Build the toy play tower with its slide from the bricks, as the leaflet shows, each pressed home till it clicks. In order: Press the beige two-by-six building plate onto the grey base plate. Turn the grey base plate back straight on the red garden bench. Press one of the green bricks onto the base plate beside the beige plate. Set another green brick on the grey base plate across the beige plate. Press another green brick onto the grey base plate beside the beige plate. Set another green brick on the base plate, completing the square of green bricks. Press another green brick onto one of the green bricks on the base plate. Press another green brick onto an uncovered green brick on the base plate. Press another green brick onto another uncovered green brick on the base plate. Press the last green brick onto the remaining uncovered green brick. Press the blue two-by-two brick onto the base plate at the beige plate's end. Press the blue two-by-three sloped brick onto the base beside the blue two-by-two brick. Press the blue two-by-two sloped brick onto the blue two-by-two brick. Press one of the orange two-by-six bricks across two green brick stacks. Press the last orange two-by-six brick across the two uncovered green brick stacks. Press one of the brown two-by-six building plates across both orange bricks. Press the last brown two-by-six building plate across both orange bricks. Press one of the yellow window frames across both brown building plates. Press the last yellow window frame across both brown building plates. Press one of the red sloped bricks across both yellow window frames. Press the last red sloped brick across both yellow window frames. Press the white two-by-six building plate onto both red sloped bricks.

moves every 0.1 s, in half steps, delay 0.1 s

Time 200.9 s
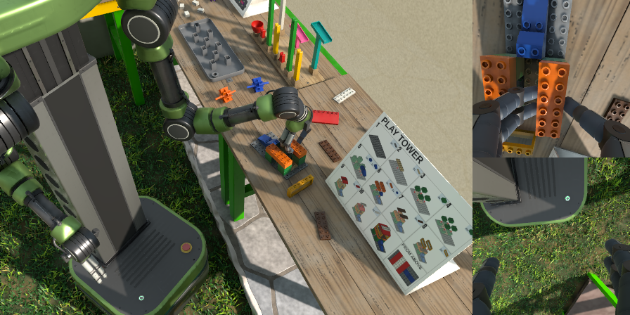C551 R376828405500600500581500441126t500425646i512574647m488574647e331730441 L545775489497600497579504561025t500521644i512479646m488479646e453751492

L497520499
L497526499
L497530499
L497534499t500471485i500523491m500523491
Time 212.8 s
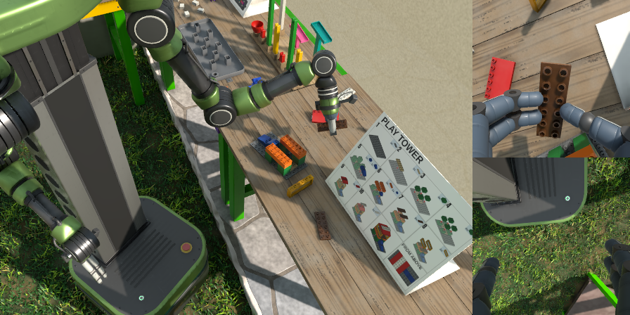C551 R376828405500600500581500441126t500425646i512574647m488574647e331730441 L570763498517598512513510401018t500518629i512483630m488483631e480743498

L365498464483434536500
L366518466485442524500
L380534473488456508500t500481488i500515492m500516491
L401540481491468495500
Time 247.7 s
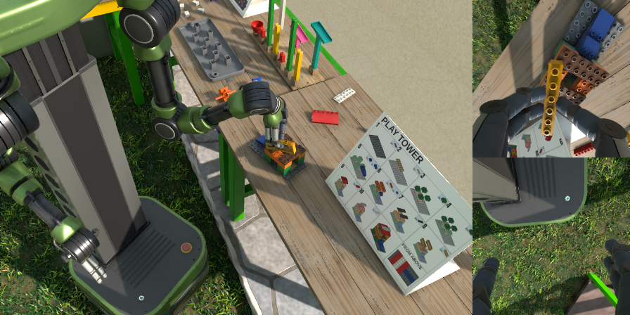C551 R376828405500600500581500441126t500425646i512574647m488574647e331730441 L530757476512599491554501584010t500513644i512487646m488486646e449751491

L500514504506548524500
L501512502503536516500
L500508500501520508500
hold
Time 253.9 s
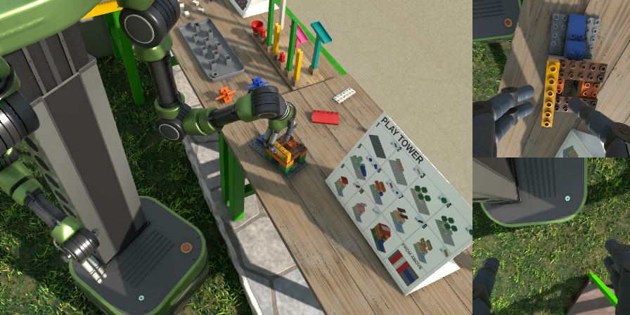C551 R376828405500600500581500441126t500425646i512574647m488574647e331730441 L531758478501600500575499567042t500530646i512471647m488471646e451751490

hold
hold
L497500499t500501500i500499500m500499500
L486496489t500510500i500491500m500491500
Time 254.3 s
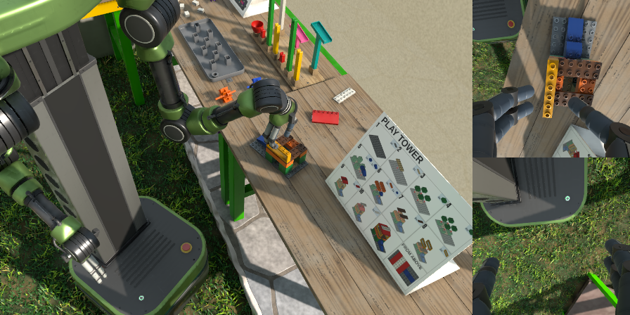C551 R376828405500600500581500441126t500425646i512574647m488574647e331730441 L531755478500600500575500567042t500530646i512471647m488471646e452751490

L473492475t500514500i500486500m500486500
L459490464
L455494459m500493500
L466510469
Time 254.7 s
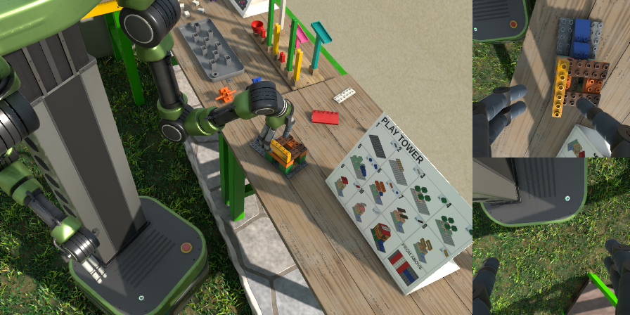C551 R376828405500600500581500441126t500425646i512574647m488574647e331730441 L526754473500600500575500567067t500543646i512459647m488459646e450751490

L483524486
L495524498
hold
L500508500
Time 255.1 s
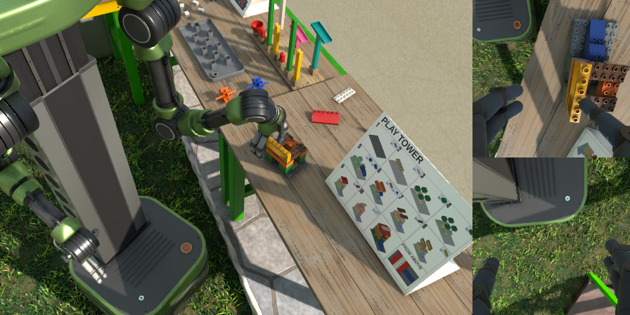C551 R376828405500600500581500441126t500425646i512574647m488574647e331730441 L523758471500600500575500567069t500544646i512457646m488457646e447751491

L500510500
L498518501
L498524501
L498524501
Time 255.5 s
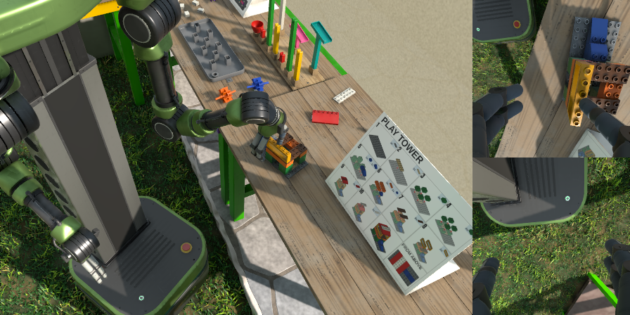C551 R376828405500600500581500441126t500425646i512574647m488574647e331730441 L523760471500600500575500567069t500544646i512457646m488457646e445751492

L499522498
L497526499
L498530501
L500530500
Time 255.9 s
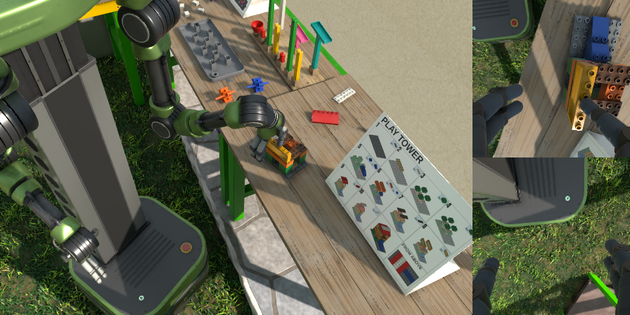C551 R376828405500600500581500441126t500425646i512574647m488574647e331730441 L523761471503600501574497567071t500545644i512457646m488457646e443751493

L500526500
R503498501 L500508500t500499502
L501488502t500498502
L501466502t500498502
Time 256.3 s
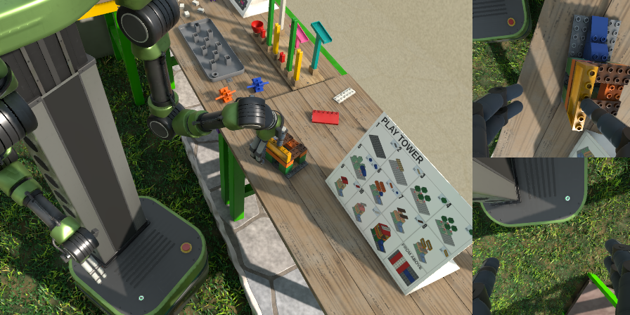C551 R376828405500600500581500441126t500425646i512574647m488574647e331730441 L522761471503600502574496567071t500545645i512457646m488457646e444751493

L500452500
L500458500
L498476501t500500499
hold
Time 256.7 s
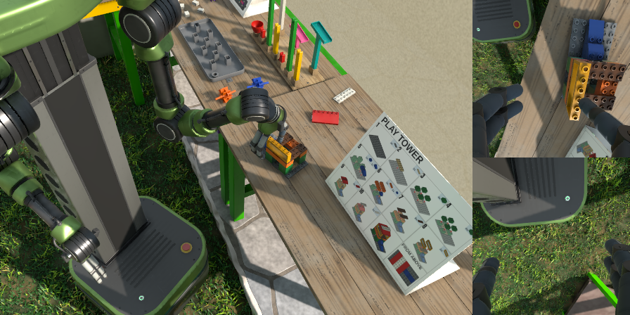C551 R376828405500600500581500441126t500425646i512574647m488574647e331730441 L523755471500600500575500567069t500543646i512457646m488457646e449751490

hold
Lt500501500
Lt500503500i500498500m500498500
L499492498
L499486498m500498500
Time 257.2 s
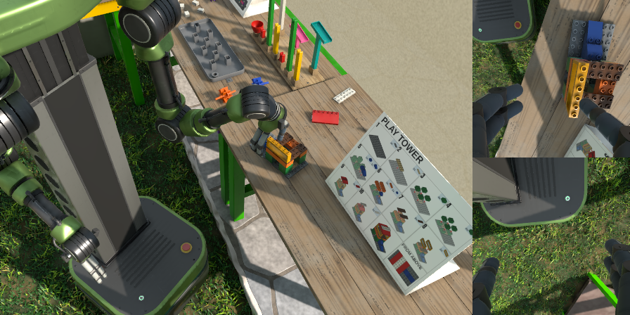C551 R376828405500600500581500441126t500425646i512574647m488574647e331730441 L523754471500600500575500567072t500545645i512456647m488457646e449751490

L500486500
hold
hold
hold
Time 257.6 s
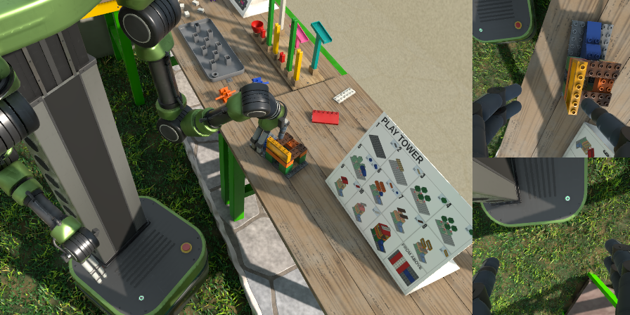C551 R376828405500600500581500441126t500425646i512574647m488574647e331730441 L523752471500600500575500567074t500546645i512456646m488455646e450751489

B500501499
B498506489
B494515472
B491524456
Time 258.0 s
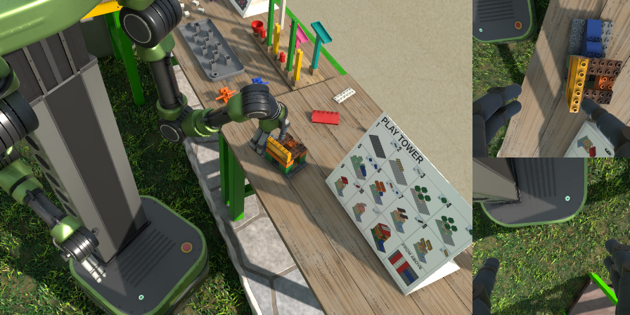C551 R374828408500600501578500438126t500425646i512574647m488574647e331730446 L524752468500600500577500564074t500546645i512456646m488455646e452751490

B490530446
B489531444
B490527451
B493519464
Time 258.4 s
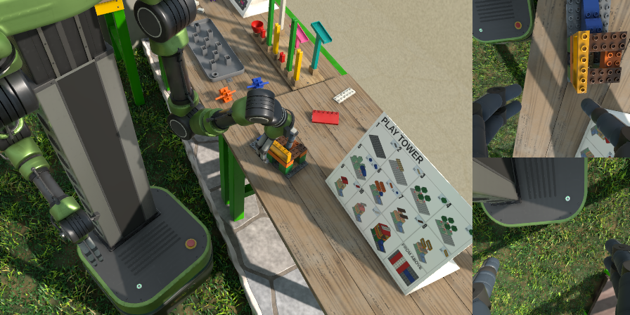C551 R371828426500600500567500426126t500425646i512574647m488574647e334730469 L528752461500600500586500551074t500546645i512456646m488455646e461751493

B497509482
hold
hold
hold
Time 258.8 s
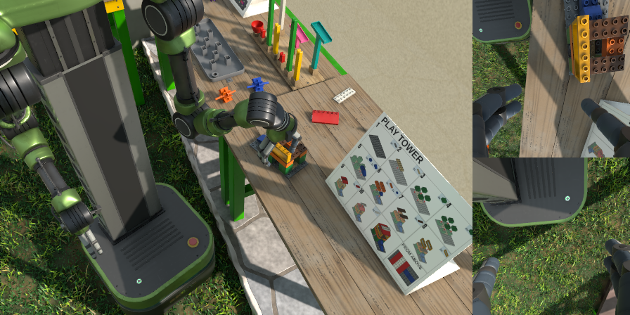C551 R370828429500600500565500424126t500425646i512574647m488574647e335730474 L528752458500600500588500548074t500546645i512456646m488455646e462751494

hold
hold
hold
hold
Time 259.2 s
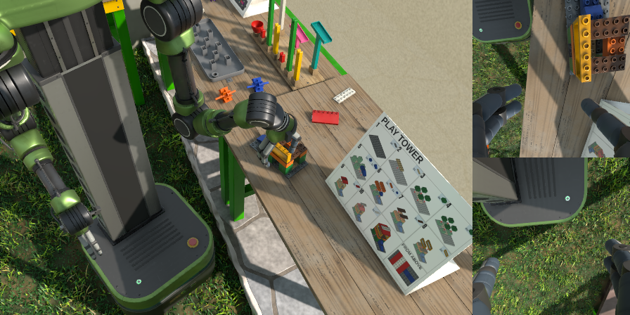C551 R370828429500600500565500424126t500425646i512574647m488574647e334730473 L528752459500600500588500548074t500546645i512456646m488455646e462751494

hold
L518500511500498500500
L541502523500494500500
L569504537500490500500
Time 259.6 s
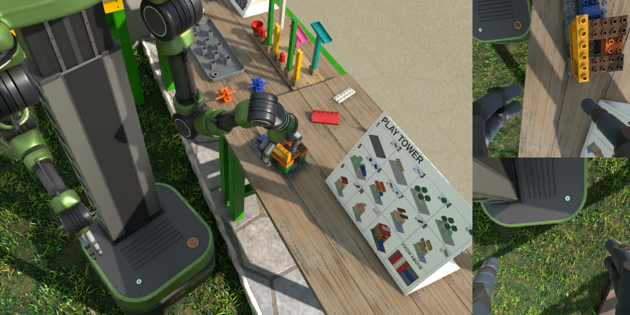C551 R370828429500600500565500424126t500425646i512574647m488574647e334730473 L531752461500600500587500549074t500546645i512456646m488455646e464751493

L589504547500488500500
L607504557500486500500
L618506563499484498500
L624506565501482497500
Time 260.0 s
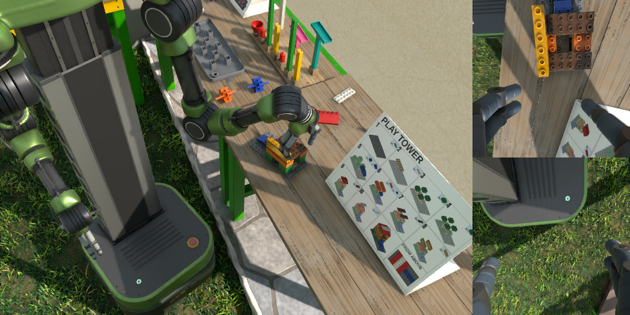C551 R370828429500600500565500424126t500425646i512574647m488574647e335730473 L550753470499600499583501556074t500546645i512456646m488455646e474749490

L626506566501482497500
L626504566502482499500
L627504568502482499500
L626504566501482497500
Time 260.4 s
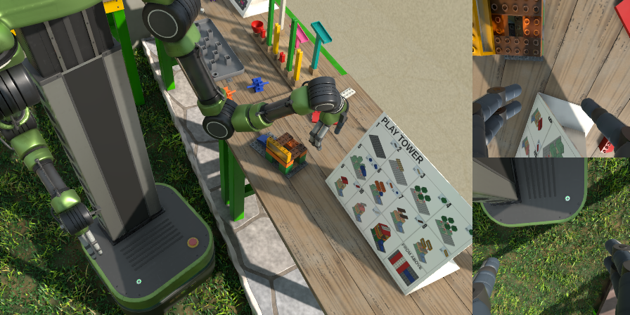C551 R370828429500600500565500424126t500425646i512574647m488574647e335730474 L573755481499600500576501565074t500546645i512456646m488455646e490744489

L626504566501484497500
L624504567501484497500
L624504567501482497500
L624504567501482497500
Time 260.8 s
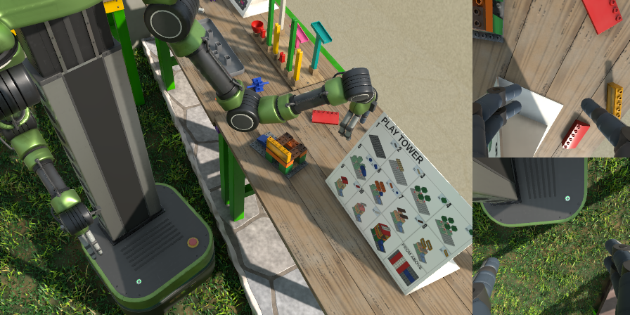C551 R371828429500600500565500424126t500425646i512574647m488574647e335730474 L596756493499600500568501573074t500546645i512456646m488455646e507736491

L626504566501482497500
L625506564501484497500
L620510562501484497500
L597526550501484497500
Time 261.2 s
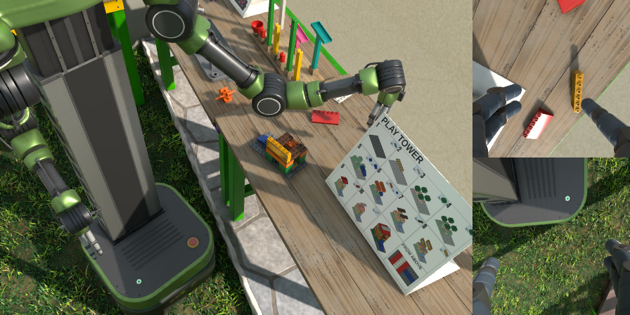C551 R371828429500600500565500424126t500425646i512574647m488574647e335730474 L620758505499600500560501580074t500546645i512455646m488455646e526720495

L571542536500486496500
L540550519500490496500
L517544508501494497500
L503528501
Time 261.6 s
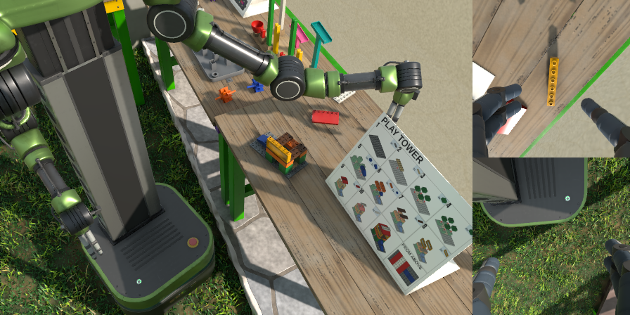C551 R371828429500600500565500424126t500425646i512574647m488574647e335730474 L629766510499600500554500584074t500546645i512455646m488455646e534710497

hold
L497502499499500498500
L497498499
hold
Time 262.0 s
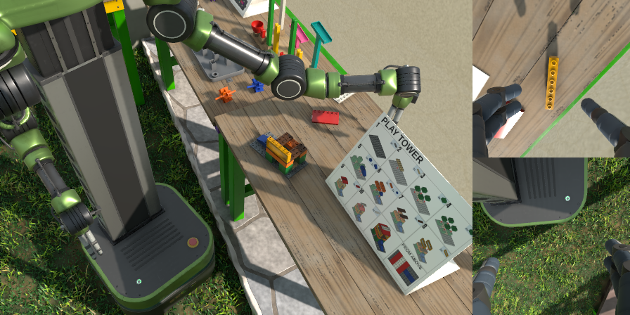C551 R371828429500600500565500424126t500425646i512574647m488574647e335730474 L630768510500600500554500584074t500546645i512455646m488455646e534710497

hold
hold
hold
L496494500
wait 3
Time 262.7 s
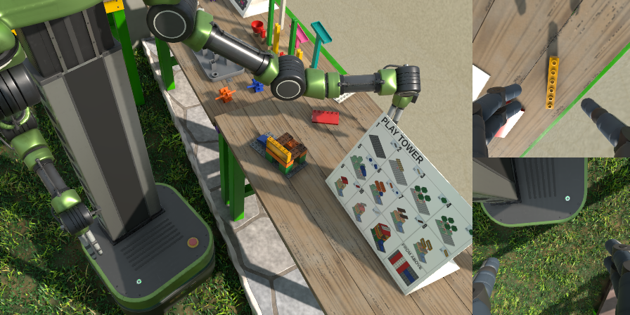C551 R371828429500600500565500424126t500425646i512574647m488574647e335730474 L629767510500600500554500584074t500546645i512455646m488455646e533711497

L498530501t500496500i500504500m500504500
L497558503t500488500i500512500m500512500
L497570503t500488500i500512500m500512500
L496558502t500488500i500512500m500512500
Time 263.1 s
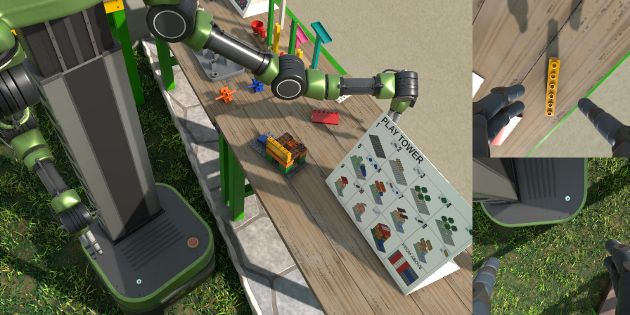C551 R371828429500600500565500424126t500425646i512574647m488574647e335730474 L629776510500600500554500584056t500537645i512464647m488464647e534709497

L497538499t500488500i500512500m500512500
L497522499t500488500i500512500m500512500
Lt500488500i500512500m500512500
Lt500488500i500512500m500512500
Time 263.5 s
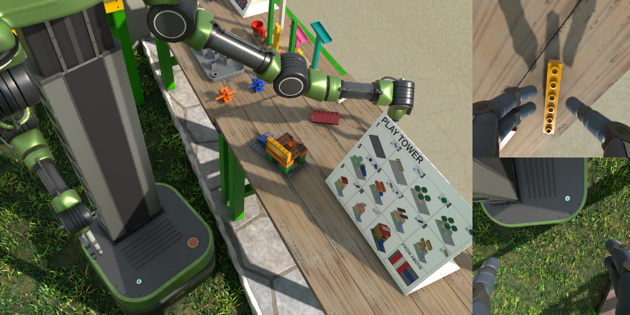C551 R371828429500600500565500424126t500425646i512574647m488574647e335730474 L629781510500600500554500584029t500523646i512478647m488477647e535708497

Lt500497500i500502500m500502500
Lt500491497i500507498m500507498
Lt500496500i500504500m500504500
hold
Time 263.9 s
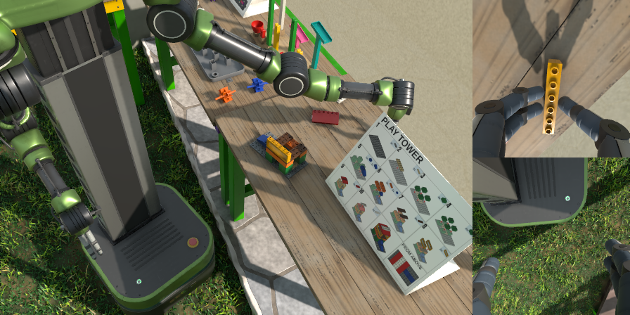C551 R371828429500600500565500424126t500425646i512574647m488574647e335730474 L630781510500600500554500584013t500515644i512485646m488485646e535708497

Lt500497499i500503499m500503499
Lt500485492i500511495m500511495
Lt500476486i500518491m500518491
Lt500479489i500516493m500516493
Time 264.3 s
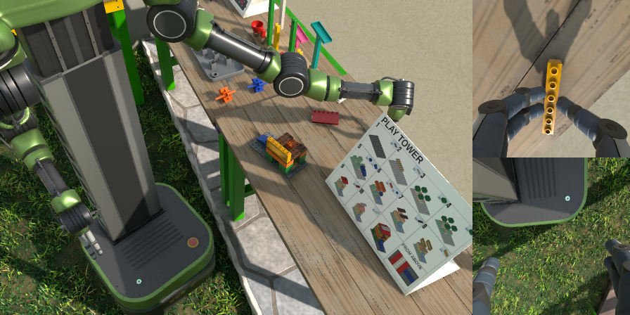C551 R371828429500600500565500424126t500425646i512574647m488574647e335730474 L629781510500600500554500584010t500512643i512486646m488486646e535708497

Lt500478488i500520491m500519491
Lt500477488i500522490m500522490
L496492502
L496486502
L498478501
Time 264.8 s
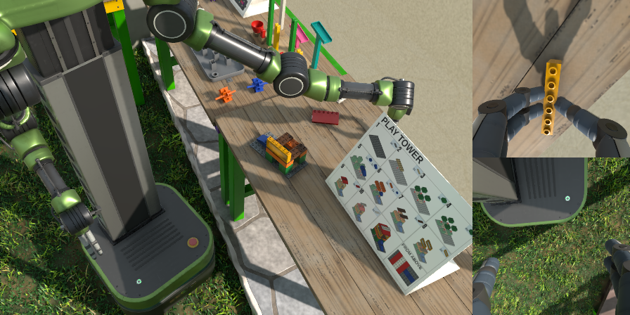C551 R371828429500600500565500424126t500425646i512574647m488574647e335730474 L629781510500600500554500584009t500512643i512486646m488486646e535708497

L497468499
L495452498
L488440497
L464430492501502502500
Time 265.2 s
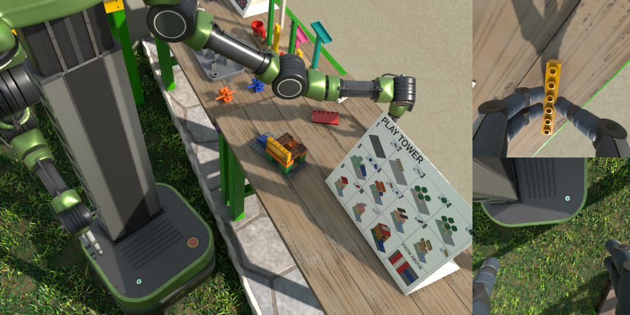C551 R371828429500600500565500424126t500425646i512574647m488574647e335730474 L629775510500600500554500584009t500512643i512486646m488486646e533711497

L434426486499506503500
L400432477497510503500
L375442471497514503500
L360452467497514503500
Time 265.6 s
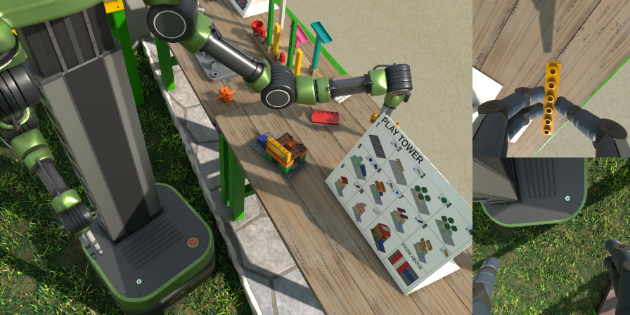C551 R371828429500600500565500424126t500425646i512574647m488574647e335730474 L617762507499600499557501582009t500512643i512486646m488486646e520726496

L357458466497514503500
L357458466497514503500
L357460466496514506500
L357460466496514506500
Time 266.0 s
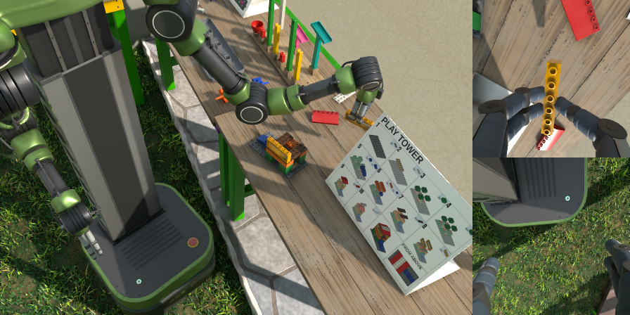C551 R371828429500600500565500424126t500425646i512574647m488574647e334730473 L592754502498600498564503577009t500512643i512486646m488486646e503739495

L357464466496514506500
L355470467497514503500
L357482466497514503500
L370494471497512503500
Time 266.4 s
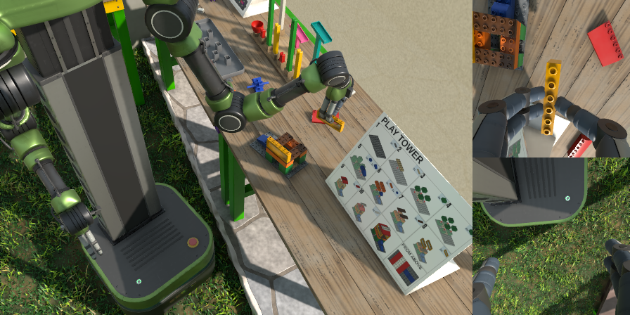C551 R371828429500600500565500424126t500425646i512574647m488574647e334730473 L566748496497600496570505571009t500512643i512486646m488486646e486746494

L392506474498510505500
L424518482498508505500
L453524488497506503500t500478489
L478520495
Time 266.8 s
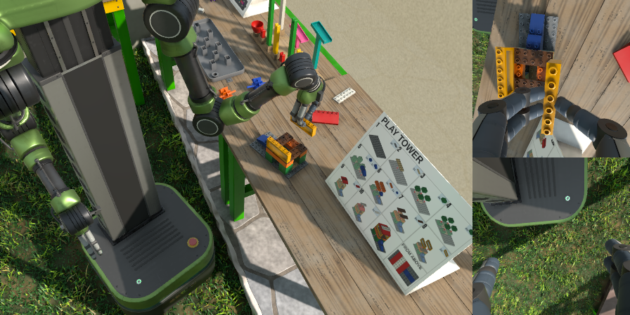C551 R370828429500600500565500424126t500425646i512574647m488574647e334730473 L548750492494600495575507566009t500512643i512486646m488486646e473750496

hold
hold
hold
hold
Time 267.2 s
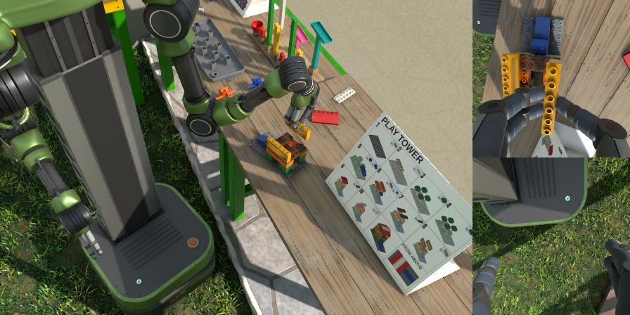C551 R370828429500600500565500424126t500425646i512574647m488574647e334730473 L546752491494600495575508565009t500512643i512486646m488486646e471750496

hold
hold
hold
L500500500
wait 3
L499518498
L499538498499500503500
L500552500
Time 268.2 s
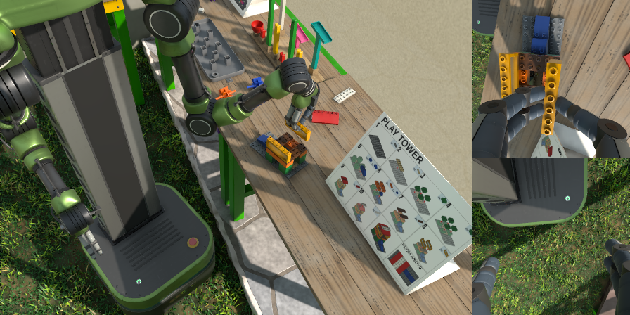C551 R370828429500600500565500424126t500425646i512574647m488574647e334730473 L546755491493600494575509565009t500512643i512486646m488486646e470750496

L500550500
L498538501498498501500
L498522501
L500510500
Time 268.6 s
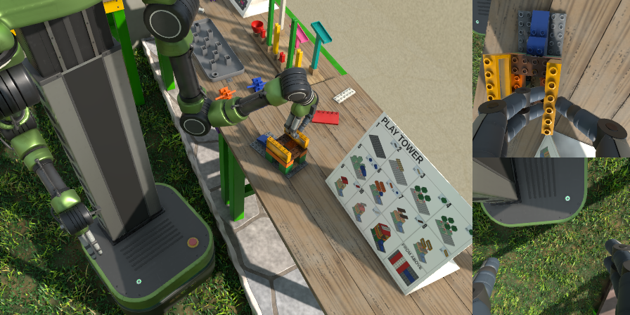C551 R370828429500600500565500424126t500425646i512574647m488574647e334730473 L546762491492599493575510566009t500512643i512486646m488486646e466751497

L500506500
L500506500t500479490
L498506501
L497512499
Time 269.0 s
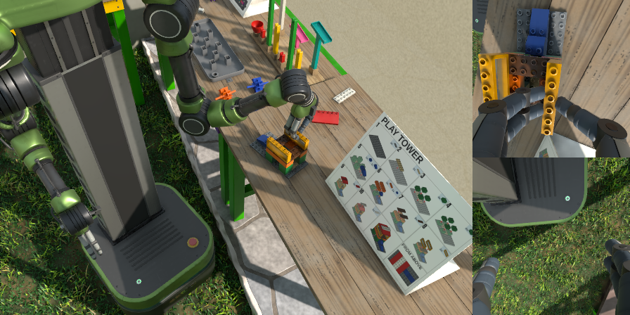C551 R370828429500600500565500424126t500425646i512574647m488574647e334730473 L546763491492599493575510566009t500512643i512486646m488486646e465751497

L497518499
hold
hold
hold
L500506500
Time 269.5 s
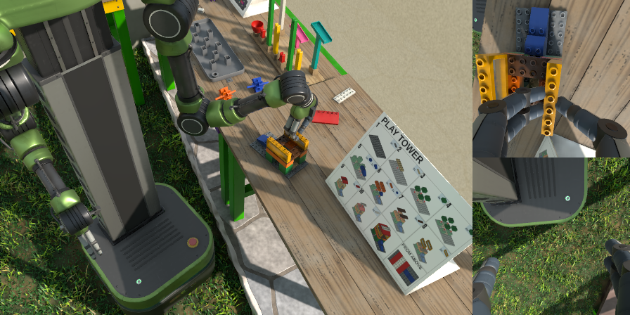C551 R370828429500600500565500424126t500425646i512574647m488574647e335730473 L546764491493600493575510566009t500512643i512486646m488486646e465751497

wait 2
L498504501t500484493i500517493m500517493
L498500501t500494498i500506498m500506498
L500498500t500501500i500499500m500499500
L500494500t500502500i500498500m500498500
L500492500t500503500i500497500m500497500
Lt500503500i500497500m500497500
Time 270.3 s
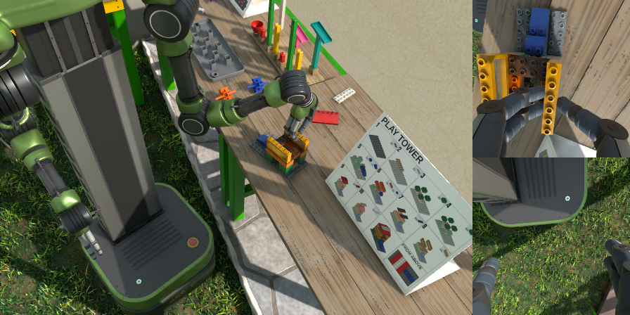C551 R370828429500600500565500424126t500425646i512574647m488574647e334730473 L546764491492599493574510566014t500515644i512484646m488484646e465751497

hold
Lt500503500i500498500m500498500
Lt500503501i500498500m500498500
Lt500504501i500498500
Lt500503501
L497498499t500506500i500495500m500495500
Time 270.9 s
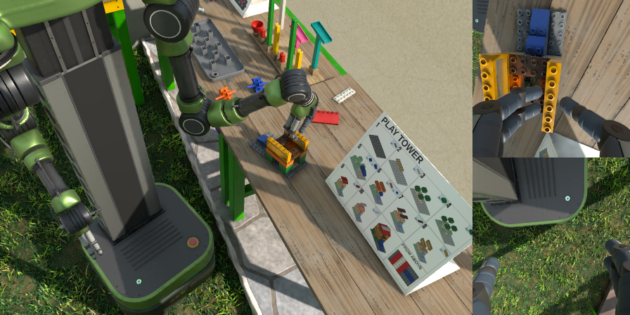C551 R370828429500600500565500424126t500425646i512574647m488574647e334730473 L546763491492599493574510566024t500521645i512480646m488480646e466751497

L497494499t500513500i500487500m500487500
L498488501t500521500i500480500m500479500
L500478500t500525500i500475500m500475500
L503470501499498498500t500527500i500473500m500473500
